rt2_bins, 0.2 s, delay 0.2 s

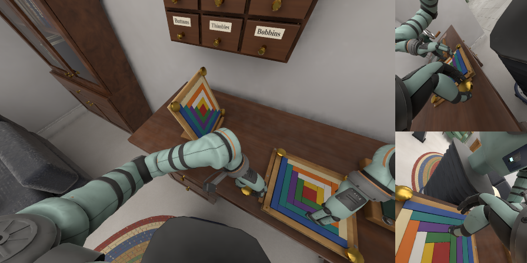R 290 -293 78, -1 0 -100, -64 77 0, 41, tips 13 12 104, 20 66 105, 6 66 105. L 310 -100 84, -1 -4 -100, 18 98 -4, 27, tips 12 -20 104, 20 -60 105, 5 -60 105. Base. Head 11 41. Camera 196 6 516, 56 15 -81, 19 -98 -5

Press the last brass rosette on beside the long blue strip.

0 128 128 128 128 128 128 126 128 128 128 128 128 128 128 128 128 121 110 120 127 129 119 215 128 128 128 128 128 128 128 128 128 128 128 128 128 128
